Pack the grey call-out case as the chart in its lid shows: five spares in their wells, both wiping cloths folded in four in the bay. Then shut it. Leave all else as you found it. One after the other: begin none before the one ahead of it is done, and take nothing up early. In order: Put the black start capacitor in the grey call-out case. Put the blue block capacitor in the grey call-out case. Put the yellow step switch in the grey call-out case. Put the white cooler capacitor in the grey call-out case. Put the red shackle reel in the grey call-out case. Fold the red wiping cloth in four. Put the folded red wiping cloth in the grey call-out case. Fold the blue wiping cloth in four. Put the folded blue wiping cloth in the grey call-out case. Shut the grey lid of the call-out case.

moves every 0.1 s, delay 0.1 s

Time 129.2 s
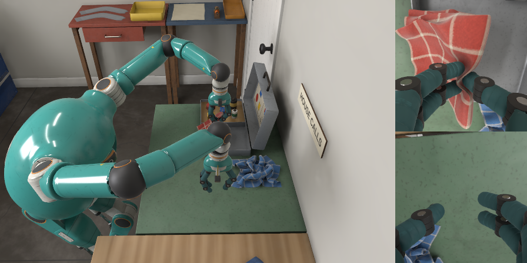C541 R512718434500600500400500501035t500473646i512526647m488526647e455652386 L519722523499600500600501499000t500510645i512495646m488495646e466662575

R504505541 L521525501e511508490
R504505541 L520526500e511510490
R504505541 L520527500e512512489
R504504538 L521526500e511510488
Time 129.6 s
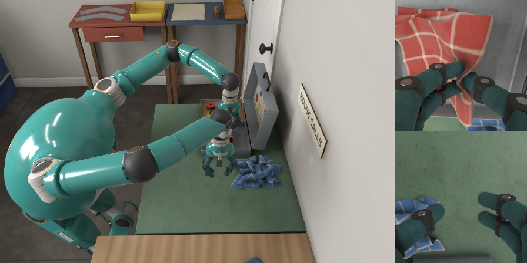C541 R514721452500600500400500501035t500473646i512526647m488526647e460655401 L529734523499600500600501499000t500510645i512495646m488495646e472666570

R502502524 L521526500e513512486
L519524501
L511515500
L504505500
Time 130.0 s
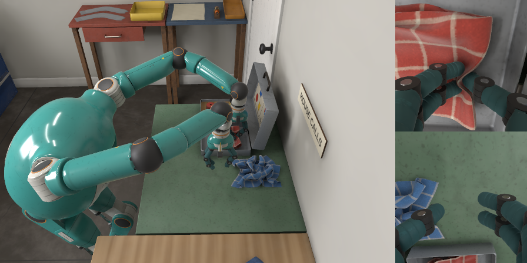C541 R514721459500600500400500501035t500473646i512526647m488526647e461655406 L536743523499600500600501500000t500510645i512495646m488495646e476671565

R500500500
hold
hold
hold
Lt500494497i500504498m500504498
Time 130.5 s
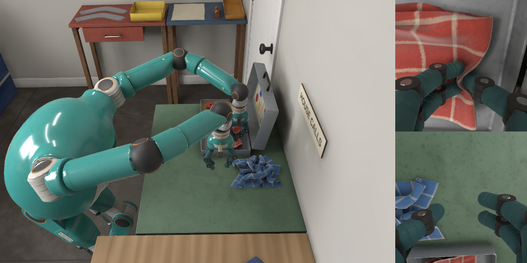C541 R514721459500600500400500501035t500473646i512526647m488526647e461655406 L536743523500600500600500499000t500510645i512495646m488495646e476671565

Lt500501499i500497500m500497499
L500500500t500508500i500489500m500489500
Lt500510501i500486501m500487501
Lt500509501m500489501
Lt500504500
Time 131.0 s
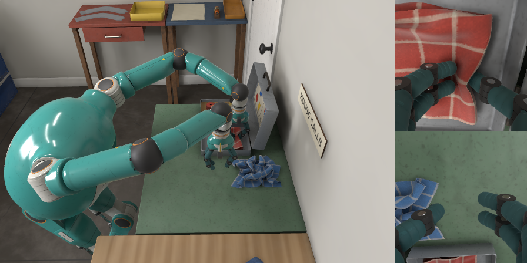C541 R514721459500600500400500501035t500473646i512526647m488526647e461655406 L536743523500600500600500500016t500518645i512485647m488485647e476671565

Li500498500m500498500
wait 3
L500499500
hold
L500495500
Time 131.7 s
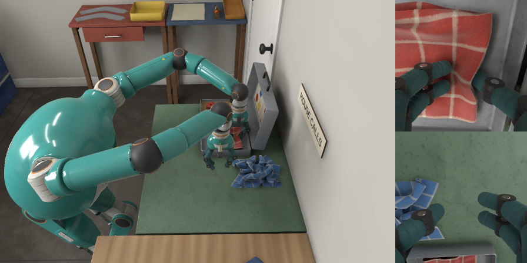C541 R514721459500600500400500501035t500473646i512526647m488526647e461655406 L536743523500600500600500499021t500520645i512481647m488481647e476671565

L500489500
L500484500
L499482500
L495478502
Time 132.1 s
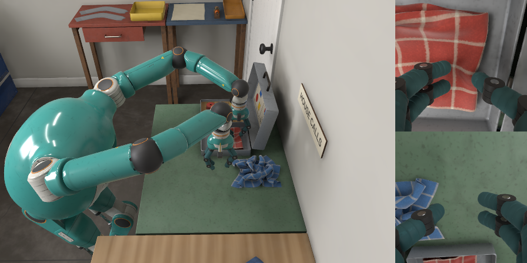C541 R514721459500600500400500501035t500473646i512526647m488526647e461655406 L536738523500600500600500499021t500520645i512481647m488481647e476669565

L490473505
L483468508
L478465510
L475465511
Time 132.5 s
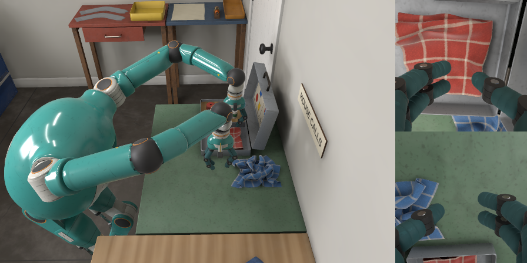C541 R514721459500600500400500501035t500473646i512526647m488526647e461655406 L531725526500600500600500499021t500520645i512481647m488481647e472664569

L474465512500500500500
L474464512
L475464511
L481473509
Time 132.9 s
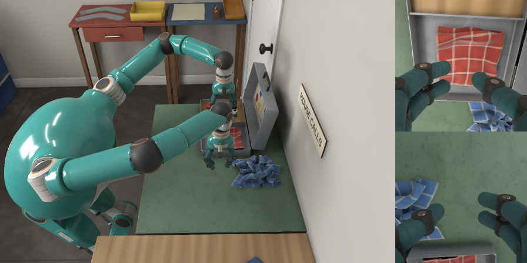C541 R514721459500600500400500501035t500473646i512526647m488526647e461655406 L519709531501600500600499499021t500520645i512481647m488481647e463659578

L491487504e493494503
hold
L501500500
hold
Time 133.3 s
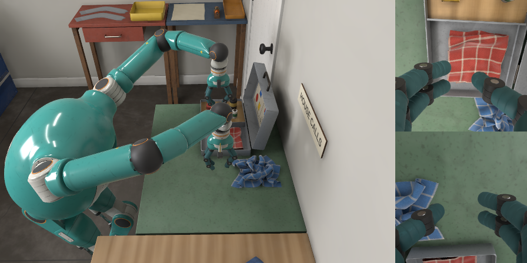C541 R514721458500600500400500501035t500473646i512526647m488526647e461656406 L516704533500600500600500499021t500520645i512481647m488481647e459657581

hold
R516512502498507489500
R531523503497513479500
R536527504496515475500
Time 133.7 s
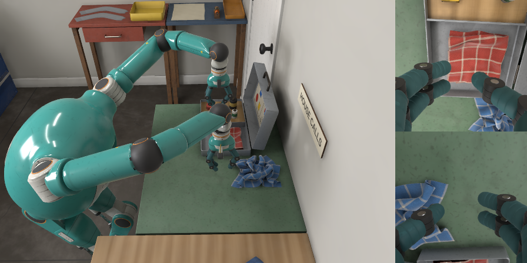C541 R519725459511599498401511508036t500473646i512526647m488526647e461656407 L516704533500600500600500499021t500520645i512481647m488481647e459657580

R536527504496516475500
R530527504497513478500
R523527503498510483500
R512526502499506491500
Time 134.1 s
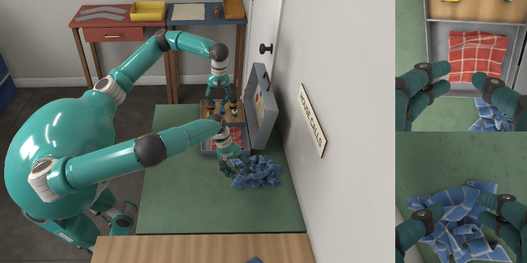C541 R533736460540591487413542525036t500473646i512526647m488526647e462658414 L516704533500600500600500499021t500520645i512481647m488481647e459657580

R505523501
R501517500500500499500
R500513499
R500507500
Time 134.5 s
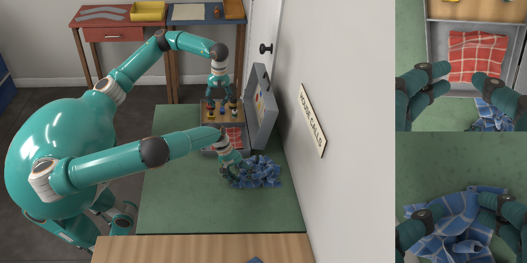C541 R536745460544588485416547528036t500473646i512526647m488526647e464663418 L516704533500600500600500499021t500520645i512481647m488481647e459657580

hold
hold
R496501501i500501500e499496502
R493501502e498493503
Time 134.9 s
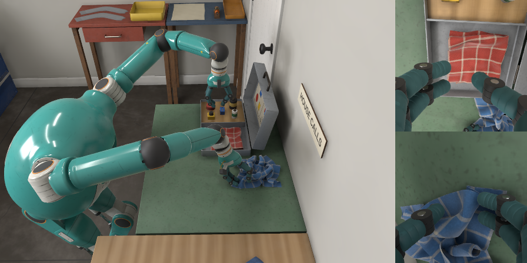C541 R535746460544588485416547528035t500473646i512525646m488526647e464664418 L516704533500600500600500499021t500520645i512481647m488481647e459657580

R489501504i500502501e498493502
R486501505m500501500
R484501505501500502500i500503501
R483501505502500506500i500504501
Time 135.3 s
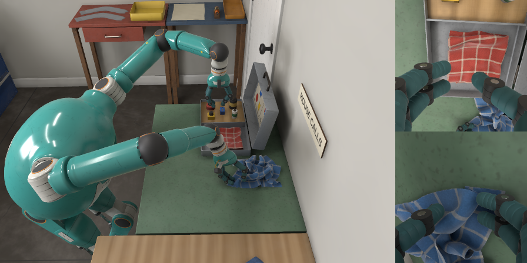C541 R530746462544588486416547528034t500473646i512524646m488525646e463661418 L516704533500600500600500499021t500520645i512481647m488481647e459657580

R483502505503500510500m500502500
R485503505504500512500i500505501
R488503504505500515500m500501500
R492504503505500516500
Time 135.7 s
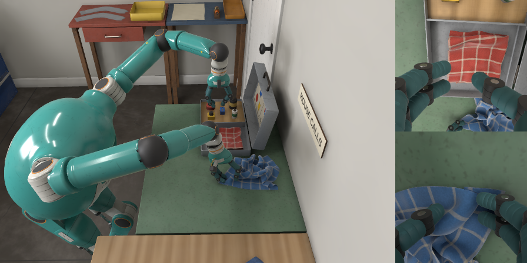C541 R523747465531595490410532530035t500473646i512524646m488526646e463661416 L516704533500600500600500499021t500520645i512481647m488481647e459657580

R494504502505500516500i500506501
R495504502505499515500
R498504500504499514500
R501504500504500512500
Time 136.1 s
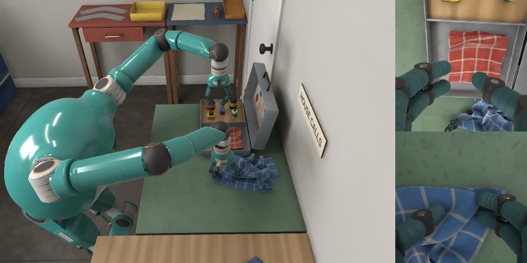C541 R520748466506600498405506531036t500473646i512526646m488526646e466670416 L516704533500600500600500499021t500520645i512481647m488481647e459657580

R501503500i500505501
R500502500501500502500
hold
hold
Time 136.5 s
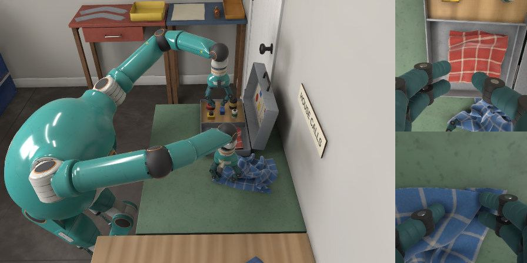C541 R520749466500600501405500531036t500473646i512527646m488526646e466673417 L516704533500600500600500499021t500520645i512481647m488481647e459657580

R501502500i500503502
R501503500
hold
Ri500502501
Ri500502501
hold
Rt500505500i500496500m500496500
Ri500495500
Rt500506500i500494500m500496500
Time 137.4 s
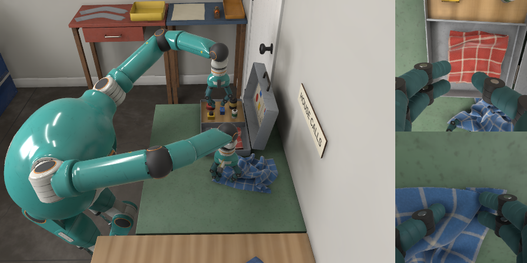C541 R520748466500600501405499531033t500475646i512526647m488524646e466673417 L515704533500600500600500499021t500520645i512481647m488481647e459657580

Rt500506500m500496500
Rt500506500i500495500m500496500
Rt500506500i500495500m500496500
Rt500506500i500495500m500496500
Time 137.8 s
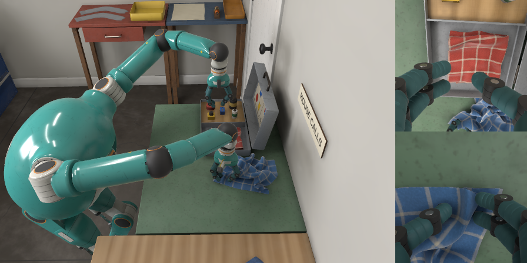C541 R520749466500600501405499531022t500482646i512522647m488520646e466673417 L515704533500600500600500499021t500520645i512481647m488481647e459657580

Rt500506500i500495500m500496500
Rt500506500i500495500m500496500
Rt500506499m500496500
Rt500506499i500496500m500496500
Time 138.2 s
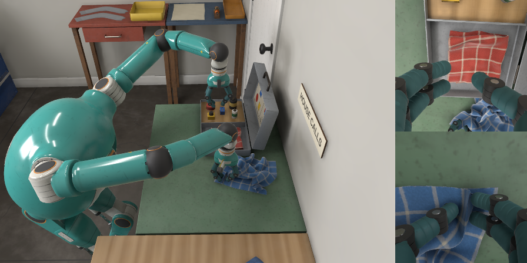C541 R520749466500600501405499531010t500489646i512518646m488515646e466673417 L516704533500600500600500499021t500520645i512481647m488481647e459657580

Rt500505500i500496500m500496500
Rt500504500m500496500
Rt500505500i500496500m500495500
Rt500505500m500495500
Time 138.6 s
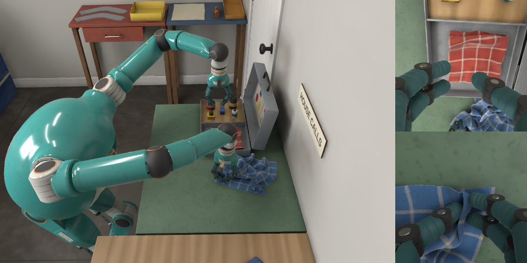C541 R520749466500600501405500531002t500494646i512515646m488511647e466673417 L516704533500600500600500499021t500520645i512481647m488481647e459657580

Rt500501499i500496500m500494499
Ri500496500m500494499
R500503499i500496500m500493499
Ri500495500
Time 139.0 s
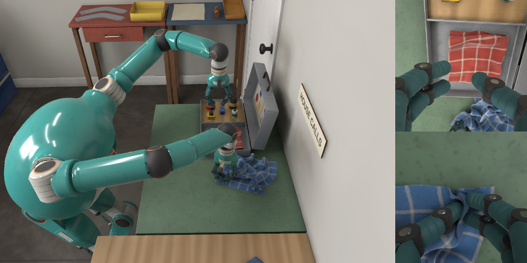C541 R520749466500600501405500531000t500493646i512512646m488509647e466673417 L515704533500600500600500499021t500520645i512481647m488481647e459657580

Rm500493499
Rt500502499i500495500m500498499
Ri500495500
Rt500502499i500495500
Rt500504498i500499499m500496498
Rt500507497i500497498m500493498
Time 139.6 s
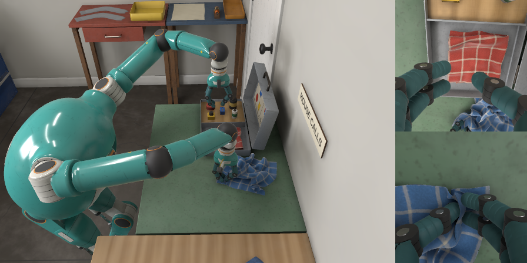C541 R520748466500600501405500531000t500492646i512508647m488508647e466673417 L515704533500600500600500499021t500520645i512481647m488481647e459657580

Rt500510495i500495497m500491496
Ri500494498
Rt500510496
hold
hold
hold
hold
Rm500491497
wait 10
R501493499 Lt500506501i500494500m500494500
R499485497 L499501497
R492482490 L490504480t500505500
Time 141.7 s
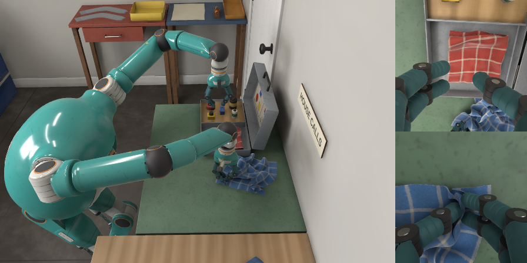C541 R520747466500600500405500531000t500492646i512508646m488507647e466672417 L516704533500600500600500499027t500523646i512479647m488479647e459657580

R483485482 L481508462
R476491474 L477510453
R471496469 L477511453
R468498467 L477511454e513494481
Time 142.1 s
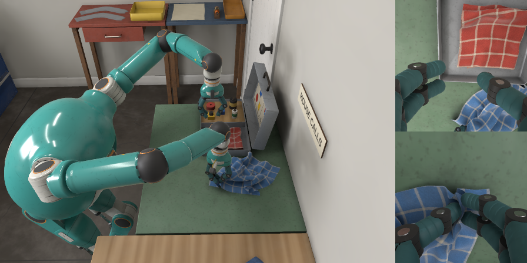C541 R510741455501600500405500531000t500492646i512508646m488507647e463662400 L506708514501600501600499499033t500526645i512475647m488475647e463656575

R468498467 L477510454e514492477
R468498467499500501500 L476510454e515493474
R468498467 L477510454
R467498468e480487466 L477510454
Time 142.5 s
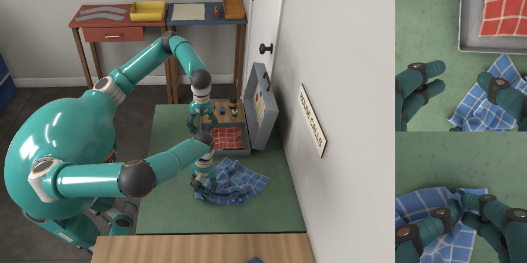C541 R497740443501600500405500531000t500492646i512508646m488507647e458657387 L497712497501600501600499499033t500526645i512475647m488475647e468653567

R468499468e478488466 L478510457
R468498467e477491467 L486506473
R470498469
R481499482
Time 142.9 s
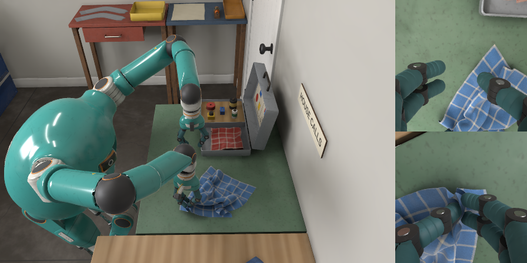C541 R483739429501600500405501531000t500492646i512508646m488507647e448652372 L490716482501600501600499499033t500526645i512475647m488475647e474651555

hold
L501500501500500501500
hold
hold
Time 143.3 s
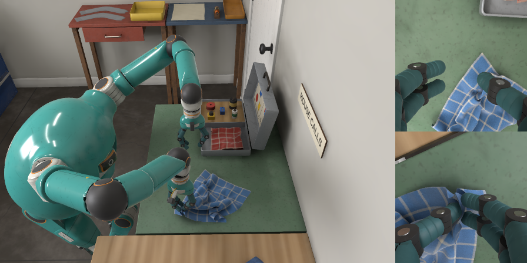C541 R480739426500600500405500531000t500492646i512508646m488507647e444651367 L490716483500600500600500499033t500526645i512475647m488475647e474652555

hold
hold
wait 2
L506510494497512493500t500501500i500499500m500499500
L513520487494524486500
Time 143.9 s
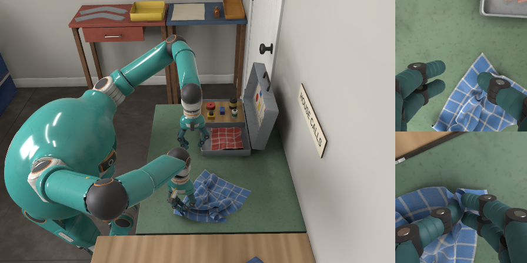C541 R480739426500600500405500531000t500492646i512508646m488507647e444651367 L491717481504600499600496492034t500526645i512475647m488475647e474652555

L515524485493528483500
L515523486492527483500
L515523486492527483500e501514510
L515524486493527483500e501514511
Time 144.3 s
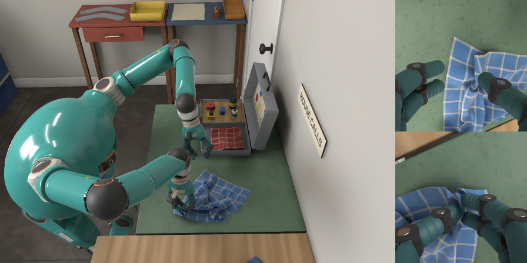C541 R480739426500600500405500531000t500492646i512508646m488507647e444651367 L498727475525595482584470455035t500527645i512475647m488474647e475659558

L513524488494524485500
L510525491495518489500
L506525495496510494500
L502523499
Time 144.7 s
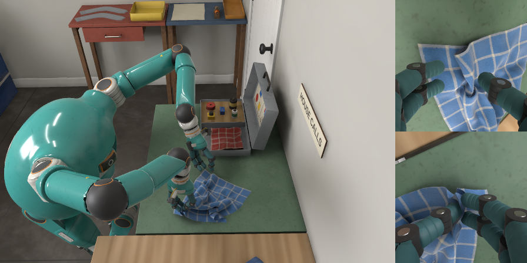C541 R480739426500600500405500531000t500492646i512508646m488507647e444651367 L503738470533588467563453438035t500527645i512475647m488474647e477666561

L500519500500501499500
L500514500
L500507500
hold
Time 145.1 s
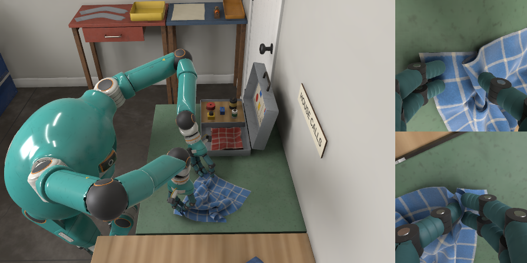C541 R480739426500600500405500531000t500492646i512508646m488507647e444651367 L503744470534588467562453437034t500527645i512476646m488476646e478670560

Li500497500m500498500
hold
Lm500497501
Li500496501m500496501
L498502502
L495502505i500495501m500496501
L491502508m500495501
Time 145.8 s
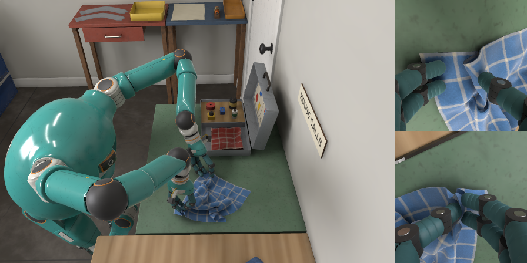C541 R480739426500600500405500531000t500492646i512508646m488507647e444651367 L503744470534588467562453437034t500527645i512476646m488476646e478670561

L489502510500499501500i500495502e495496508
L487502511502499503500i500494502
L486503512504500505500m500494502
L487504512507500507500
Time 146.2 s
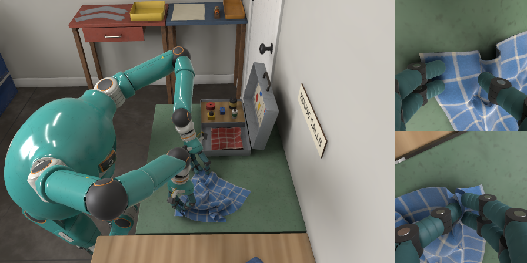C541 R480739426500600500405500531000t500492646i512508646m488507647e444651367 L498744474532589468563455437034t500527645i512476646m488475646e476668563

L488504511510499510500i500493502
L491505509511499512500
L493505507512500512500m500494501
L495506505512500512500i500492501
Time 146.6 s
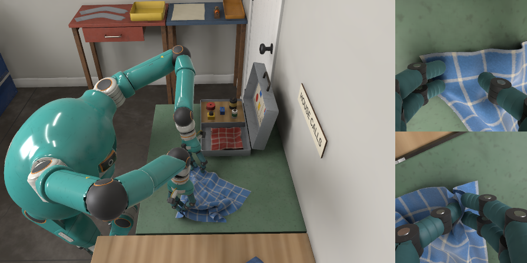C541 R480739426500600500405500531000t500492646i512508646m488507647e444651367 L494745478519596481568473432034t500527645i512476646m488475646e476666561

L496506503512500512500m500493501
L497506502511500511500m500493502
L499505501509500509500
L499504501505500506500i500494502
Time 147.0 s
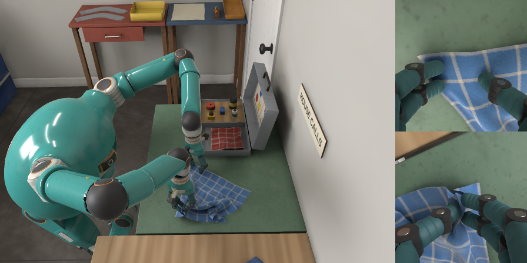C541 R480739426500600500405500531000t500492646i512508646m488507648e444651367 L492746479502600498571497429036t500527645i512472646m488474647e481666551

hold
hold
Li500497501
Lt500496500i500502500m500502500
Lt500495500i500505500m500505500
